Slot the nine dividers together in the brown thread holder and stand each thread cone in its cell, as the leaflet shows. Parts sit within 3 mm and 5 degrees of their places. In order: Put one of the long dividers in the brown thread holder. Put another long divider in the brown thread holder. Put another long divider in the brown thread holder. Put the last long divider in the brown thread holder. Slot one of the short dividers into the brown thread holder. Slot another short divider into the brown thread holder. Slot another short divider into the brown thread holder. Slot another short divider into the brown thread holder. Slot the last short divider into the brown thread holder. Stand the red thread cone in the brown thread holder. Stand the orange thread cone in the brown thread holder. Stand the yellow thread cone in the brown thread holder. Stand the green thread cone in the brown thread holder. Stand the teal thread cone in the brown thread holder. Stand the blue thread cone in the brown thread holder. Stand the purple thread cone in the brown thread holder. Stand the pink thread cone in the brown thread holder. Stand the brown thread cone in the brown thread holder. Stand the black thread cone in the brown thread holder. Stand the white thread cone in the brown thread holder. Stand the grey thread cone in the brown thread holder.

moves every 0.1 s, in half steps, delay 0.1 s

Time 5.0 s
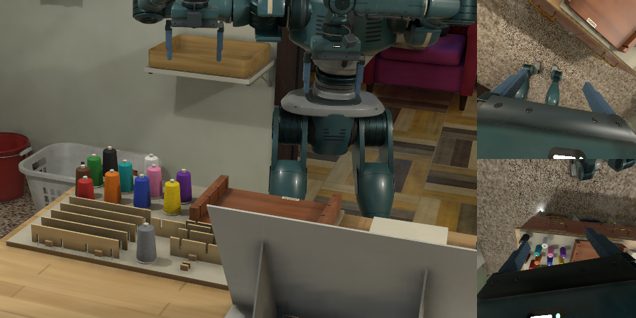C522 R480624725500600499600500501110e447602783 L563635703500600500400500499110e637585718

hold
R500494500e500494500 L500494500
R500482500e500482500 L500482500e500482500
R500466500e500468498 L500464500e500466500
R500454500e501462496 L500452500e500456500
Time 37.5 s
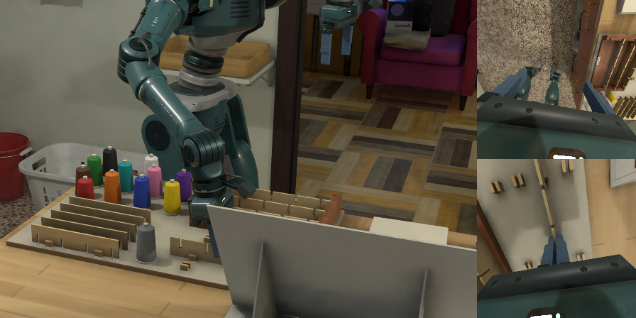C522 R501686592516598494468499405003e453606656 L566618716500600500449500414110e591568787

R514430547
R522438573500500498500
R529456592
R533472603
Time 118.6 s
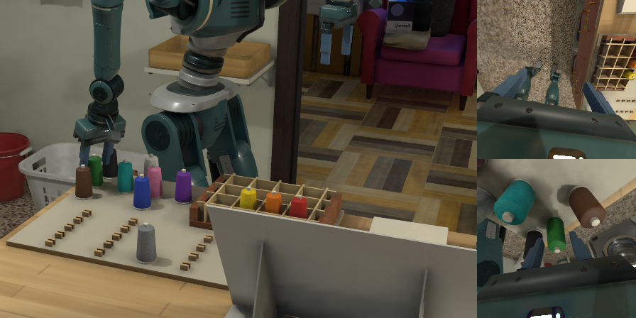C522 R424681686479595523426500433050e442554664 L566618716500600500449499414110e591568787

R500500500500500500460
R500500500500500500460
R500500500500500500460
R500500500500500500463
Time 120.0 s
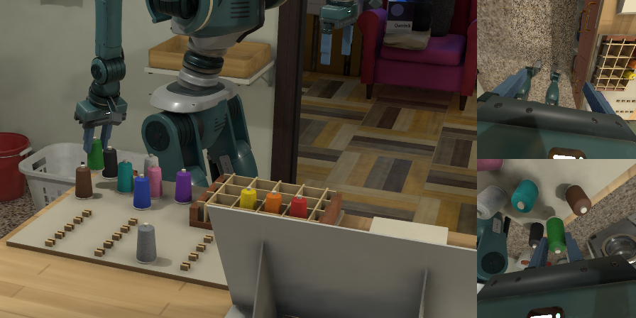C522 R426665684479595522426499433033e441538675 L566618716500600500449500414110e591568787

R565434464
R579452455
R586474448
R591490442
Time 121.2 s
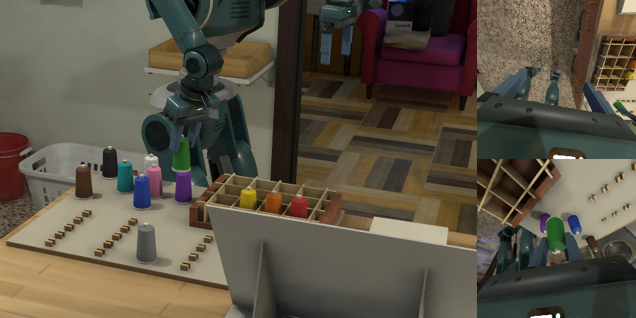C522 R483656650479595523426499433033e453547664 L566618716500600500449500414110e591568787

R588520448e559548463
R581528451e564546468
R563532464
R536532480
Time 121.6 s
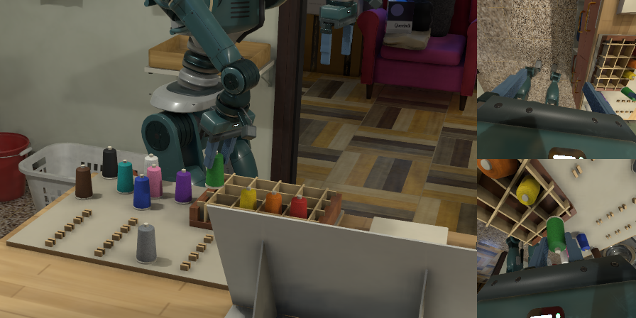C522 R500661640479595523426500433033e467557657 L566618716500600500449500414110e591568787

R516524491
hold
hold
R500500500
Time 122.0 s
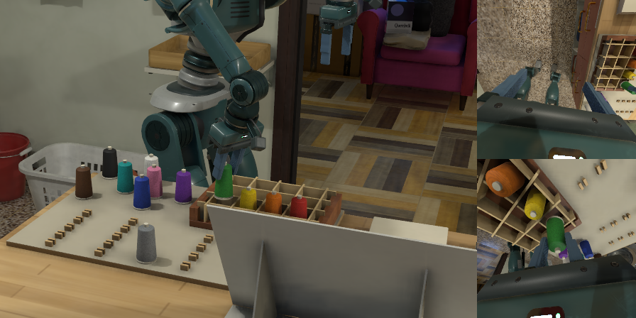C522 R502665639479595523426500433033e469559656 L566618716500600500449500414110e591568787

hold
R500506500
R500518500
R500532500
R500546500
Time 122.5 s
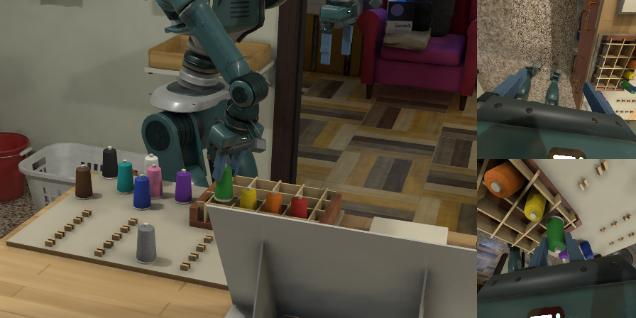C522 R502667639479595523426500433033e471562655 L566618716500600500449499414110e591568787

R500544500
R500532500
R500520500
R500512500
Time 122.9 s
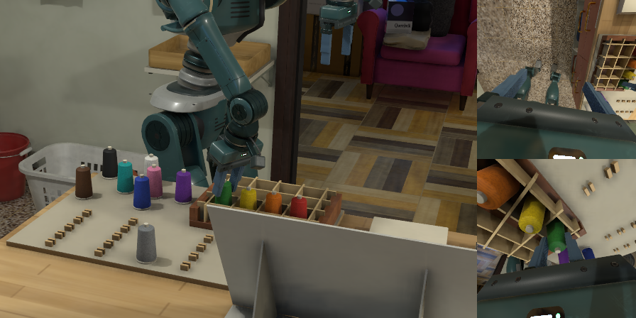C522 R503676639479595523426500433033e474566654 L566618716500600500449500414110e591568787

R500506500
R500502500
hold
hold
R500502500500500500510
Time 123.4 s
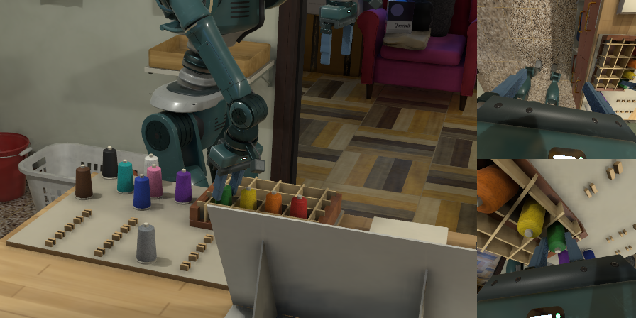C522 R502677639479595523426500433033e474567654 L566618716500600500449499414110e591568787

hold
hold
hold
R500488500
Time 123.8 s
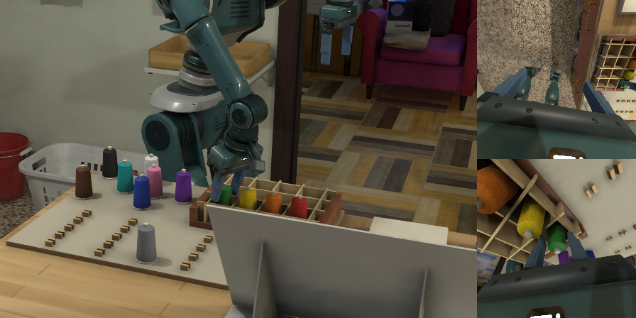C522 R503677639479595522426500433043e474567654 L566618716500600500449500414110e591568787

R500466500
R489446502501494494500
R474434508500482486500
R455444517499474480508
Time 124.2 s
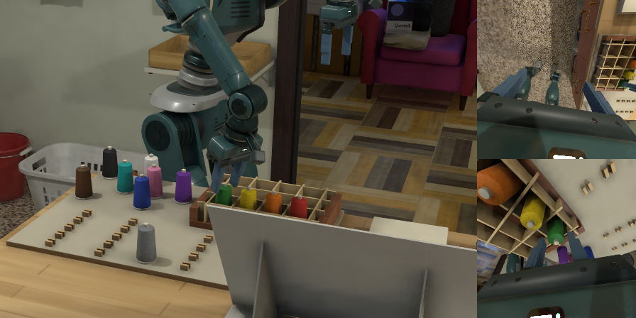C522 R501669639481596522429502430043e465560656 L566618716499600500449499414110e591568787

R434470527500470478500e402470528
R423492534500468478500e415468534
R423500538499468480500e429466539
R424500540497468479500e438464542
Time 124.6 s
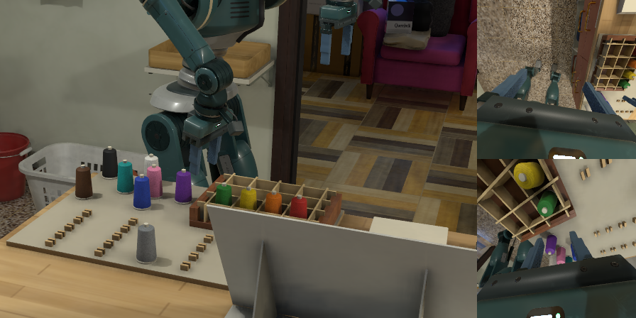C522 R486663645493598518448512416051e445553663 L566618716499600500449499414110e591568787

R424500540495470479500
R424500542495470479500
R425500546493468481500
R429502549493468481500e452474553
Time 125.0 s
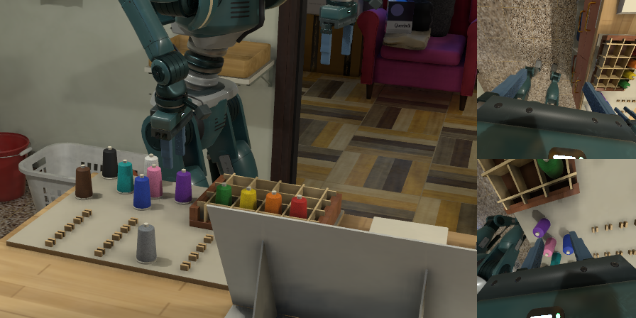C522 R470663654506599514471515405051e433545674 L566618716499600500449499414110e591568787

R430502553493468481500
R432504555491468480500
R435508558489470480500
R437514558489470482500
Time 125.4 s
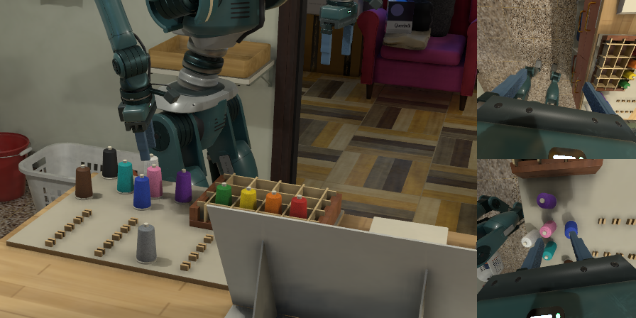C522 R455663666518598510497511401051e419544689 L566618716499600500449499414110e591568787

R439522559487468484500
R453528549488474486500
R475528530494482489500
R488522512497488495500
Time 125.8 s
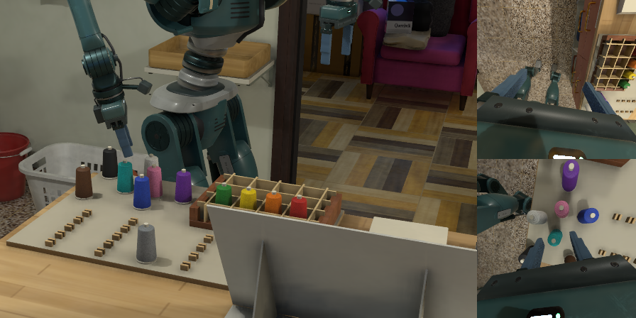C522 R444668678528596506517501402051e407550702 L566618716500600500449499414110e591568787

hold
R498502502
R500500500500500500500
R500500500
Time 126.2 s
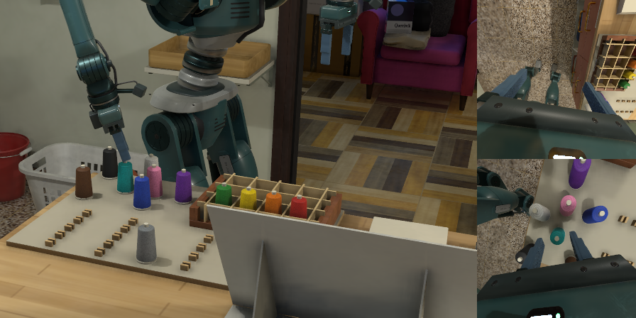C522 R443670678529595506521499402051e406551702 L566618716500600500449499414110e591568787

hold
R498512500
R500532500
R500546500
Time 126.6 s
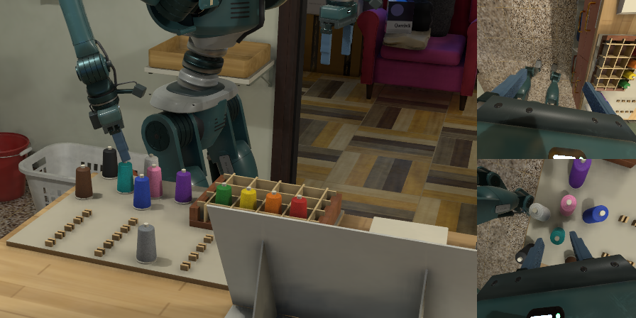C522 R443672678530595506521499402051e406554700 L566618716500600500449499414110e591568787

R500546498
R500532500
R500514500
hold
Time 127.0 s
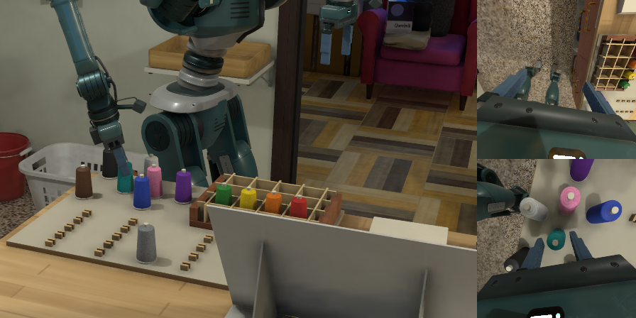C522 R443681678530595506521499402051e406559694 L566618716500600500449499414110e591568787

hold
R500500500500500500460
R500500500500500500460
R500500502500500500460
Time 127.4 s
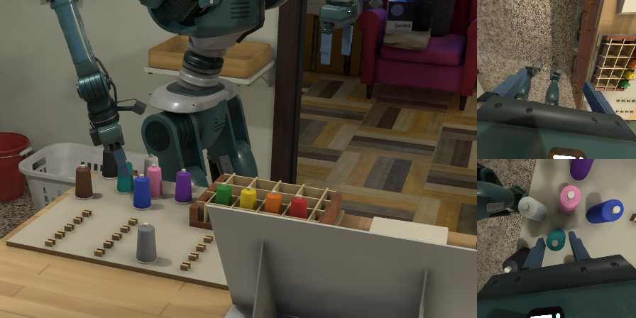C522 R443681678530595506521499402038e406559694 L566618716500600500449500414110e591568787

R500500502500500500462
R500500500
hold
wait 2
R500482500
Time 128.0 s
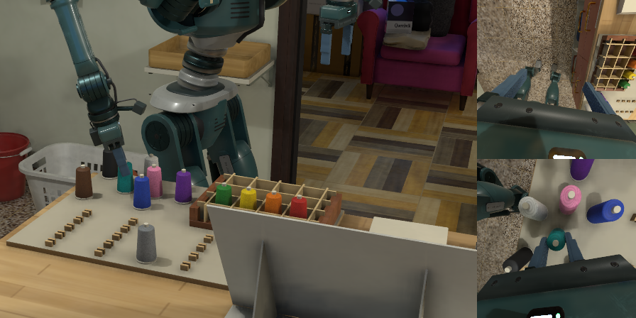C522 R443681678530595506521499402033e406559694 L566618716500600500449500414110e591568787

R502462498
R507438495500506500500
R514418490500510500500
R530412477500512500500
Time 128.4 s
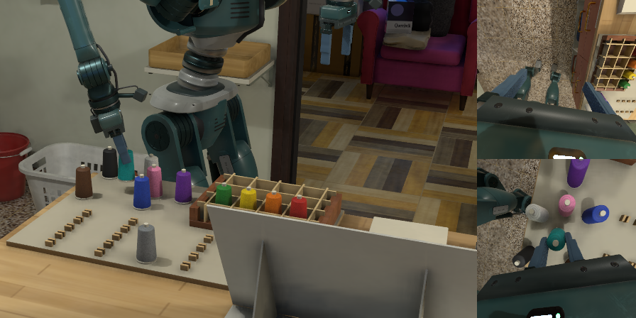C522 R445668677529595504518499402033e407549702 L566618716500600500449500414110e591568787

R549418464500512500500
R567438451500512500500
R581456443500512500500
R587472442500512500500
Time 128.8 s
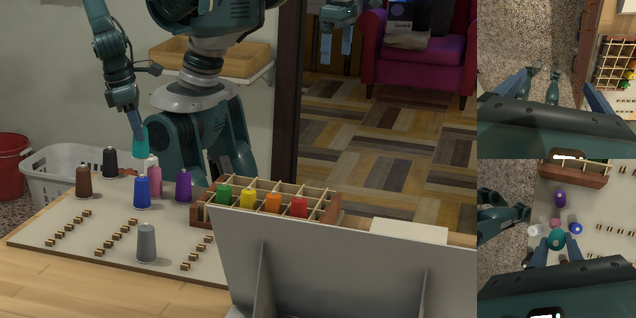C522 R458654667529596502509499400033e415540700 L566618716500600500449500414110e591568787

R591484440500512500500
R593494443500514498500
R596498447498514498500
R597498452498512500500
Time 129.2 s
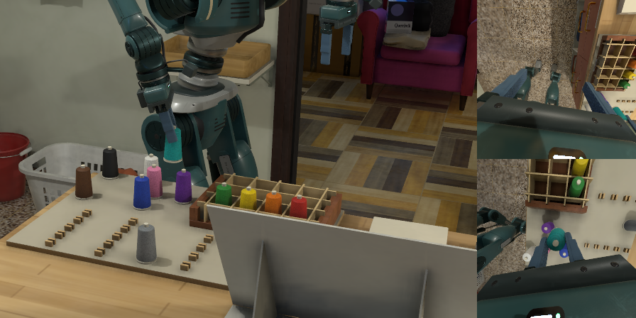C522 R479651655529596499499499400033e427539684 L566618716500600500449500414110e591568787

R601500456498512500500
R602500459498514498500
R604500463498514498500
R605500469500512498500
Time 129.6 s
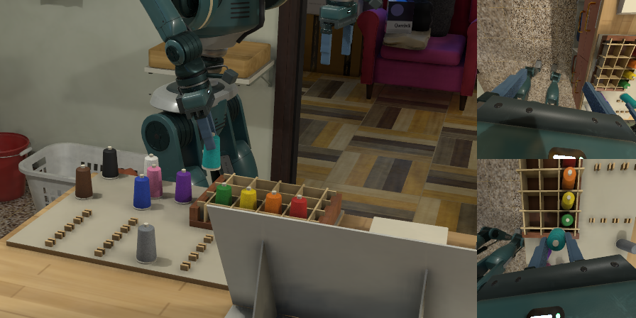C522 R501651646529596496489499401033e445540672 L566618716500600500449500414110e591568787

R606500475500512498500
R607500478498512500500
R607504480498512500500
R606510484498512498500
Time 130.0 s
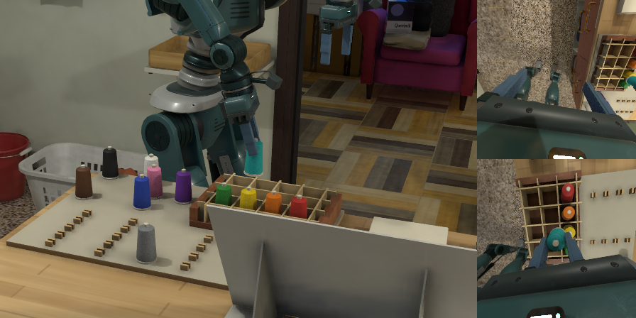C522 R525652641529596494481499402033e465542665 L566618716500600500449500414110e591568787

R604520487498512498500
R593536491498512498500e582538483
R574546492498510498500e559552477
R544544493498506498500e536546482
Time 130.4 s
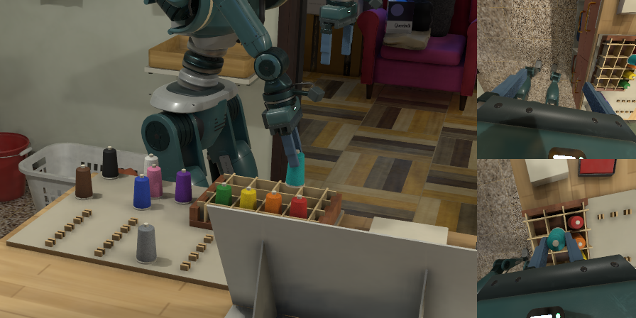C522 R545660640529595491472500404033e483550662 L566618716500600500449499414110e591568787

R517534495498504498500e518534487
R503520496e507516493
hold
hold
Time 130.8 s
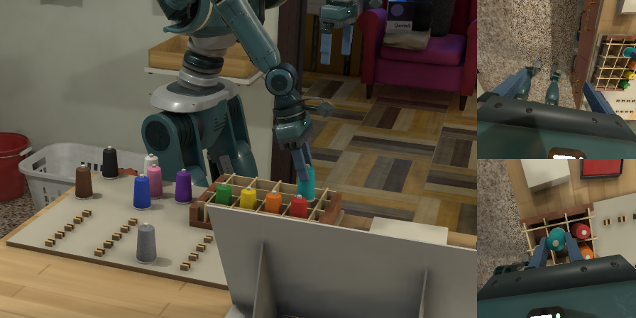C522 R547665639530595490470500405033e485554660 L566618716500600500449499414110e591568787

hold
R500512498
R500526498
R500540500
R500546500
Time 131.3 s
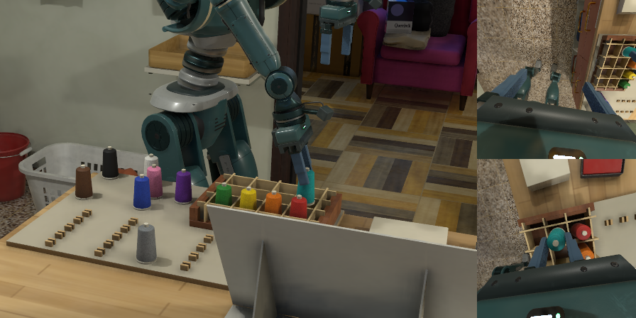C522 R547668639530595490470499404033e488557659 L566618716500600500449500414110e591568787

R500538500
R500524500
R500516500
R500510500
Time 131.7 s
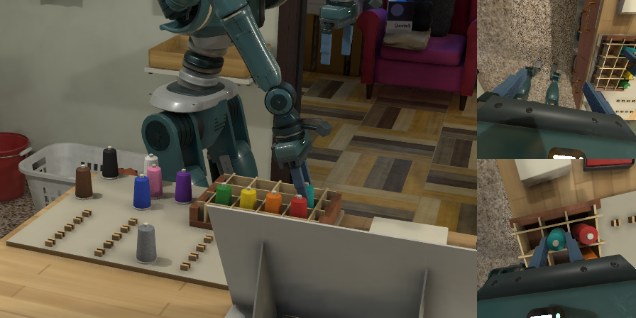C522 R547676639530595490471499404033e492561659 L566618716500600500449500414110e591568787

hold
hold
R498502500502500502510
hold
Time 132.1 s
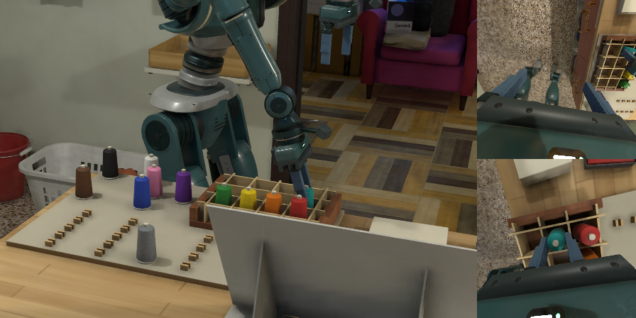C522 R547677639530595490471499404033e492562658 L566618716500600500449499414110e591568787

hold
hold
R502496500
R500480500
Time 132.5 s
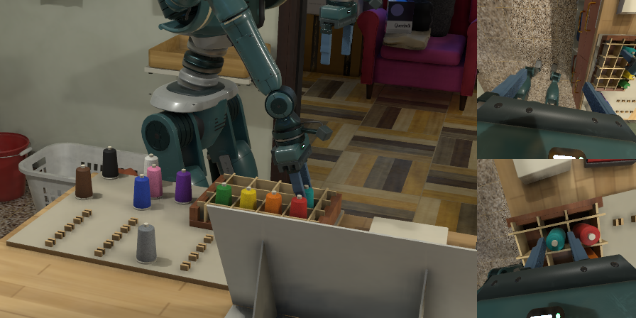C522 R547677639529595491470500404043e491562658 L566618716500600500449499414110e591568787

R496460501
R477440504
R450432510500500502508
R420452515501500504500
